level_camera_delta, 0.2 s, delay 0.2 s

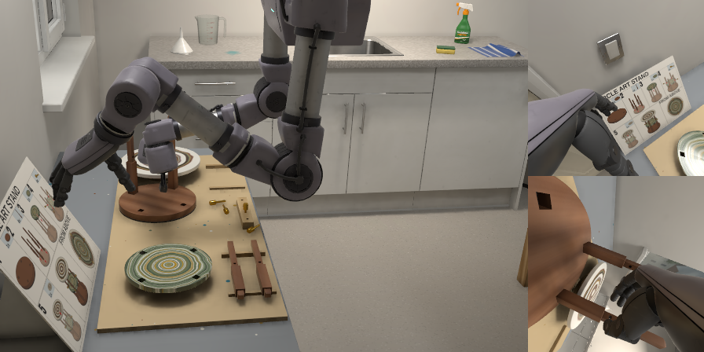R -265 679 1705, 38 32 87, -92 0 40, 31, tips 15 24 124, 23 70 125, 5 69 125, -11 40 65, -27 37 59. L -287 481 1048, 9 96 27, 99 -10 2, 96, tips 15 12 123, 26 -105 124, 5 -106 125, -16 -106 122, -40 -102 103. Base. Camera 1629, 1 39 92, 100 -3 0

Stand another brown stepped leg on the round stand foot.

R531509469470497514501t500499500i500500500m500500500r500500500l500500500 L500500500 B500500500
